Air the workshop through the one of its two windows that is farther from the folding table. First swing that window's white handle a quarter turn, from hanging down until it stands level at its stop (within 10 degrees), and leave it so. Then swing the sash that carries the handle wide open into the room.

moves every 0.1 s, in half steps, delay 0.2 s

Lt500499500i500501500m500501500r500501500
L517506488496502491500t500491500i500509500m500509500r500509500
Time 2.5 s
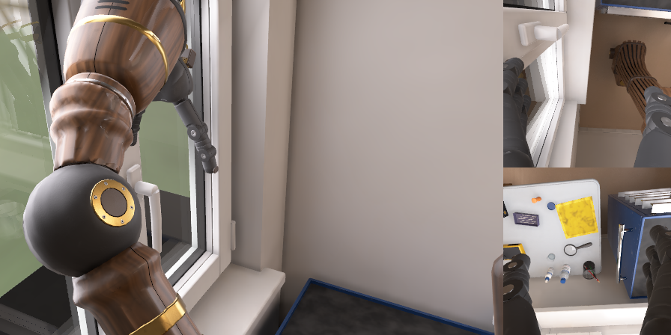C527 R691658343500600500409500542126t500425645i523574647m500574647r477574647e676565266 L472586428500600500591500458126t500576645i523426647m500426647r477426647e467566351

L545516474490504476500t500488500i500512500m500512500r500512500
L566520461484506463500t500489500i500511500m500511500r500511500
R499498498 L576520450479508457500t500491500i500511500m500511500r500511500
L579518440476510454500t500493500i500511500m500511500r500511500
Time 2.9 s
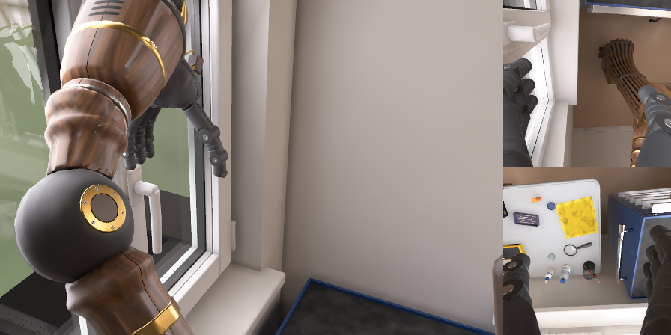C527 R691658343500600500409500542126t500425645i523574647m500574647r477574647e676565266 L479588424511599495589488456113t500567645i523436647m500436647r477436647e465567350

L577516436471510454500t500494500i500511500m500511500r500511500
L573514436469512453500t500494500i500511500m500511500r500511500
L567512438467514453500t500493500i500511500m500511500r500511500
L560512442465514454500t500492499i500511500m500511500r500511500
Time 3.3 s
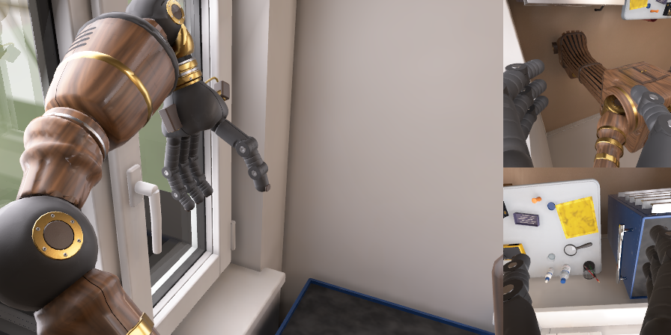C527 R691658343500600500409500542126t500425645i523574647m500574647r477574647e676565266 L497592411542587476576451456093t500559646i523448647m500448647r477448647e457572348

L555514446463516455500t500491499i500512500m500512500r500512500
L546514450462518458500t500490500i500512500m500512500r500512500
L540514452461518460500t500490500i500511500m500511500r500511500
L536512456461518460500t500490500i500505500m500505500r500505500
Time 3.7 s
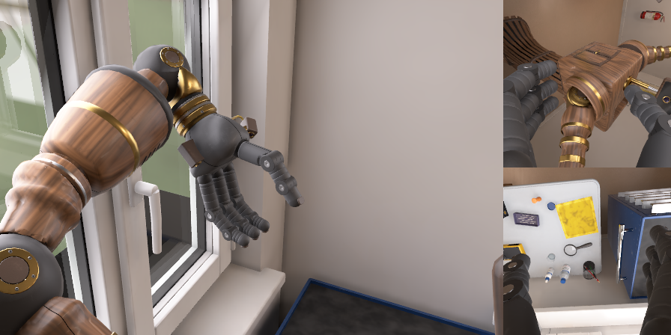C527 R691658343500600500409500542126t500425645i523574647m500574647r477574647e676565266 L509594400561564454553423464075t500552645i523459647m500459647r477459647e447584350

L528510459462520462500t500490500i500504500m500504500r500504500
L519508463461522465500t500489500
L513506468461524465500t500499500
L504504474462524466500t500493499i500505499m500505499r500505499
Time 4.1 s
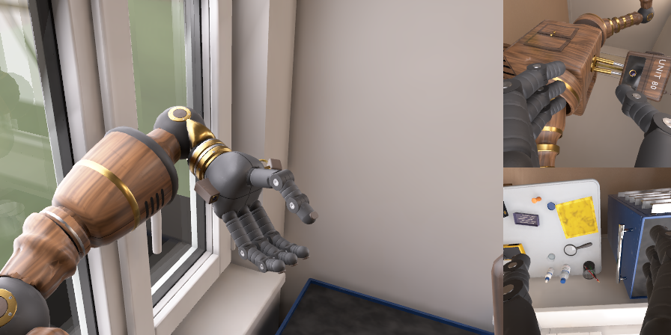C527 R691658343500600500409500542126t500425645i523574647m500574647r477574647e676565266 L517596389566524429520403486054t500540645i523469647m500469647r477469647e439603357

L496504480462526468500t500496500i500501500m500501500r500501500
L486506488464528468500t500494499i500502499m500502499r500502499e507616536
L478508494465528469500t500488498i500504499m500504499r500504499e508582523
L470510502467528469500t500498500i500498500m500498500r500498500e511578515
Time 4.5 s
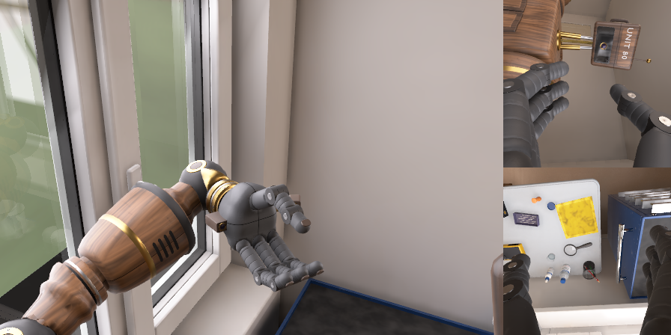C527 R691658343500600500409500542126t500425645i523574647m500574647r477574647e676565266 L517596383552486416494401513045t500535645i523472647m500472647r477472647e436625366

L466510506467526469500e519596520
L466510512469526468500e532624523
L471512519472526471500
L475512524475526472500t500501500
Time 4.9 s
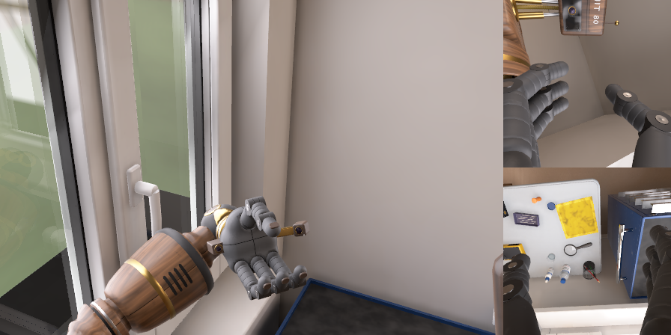C527 R691658343500600500409500542126t500425645i523574647m500574647r477574647e677565266 L511597384530458415478410537041t500530645i523472646m500472646r477472646e439646371

L473514529471526469500
L471516534471528467500
L469518539470530465500
L465520546469532463500
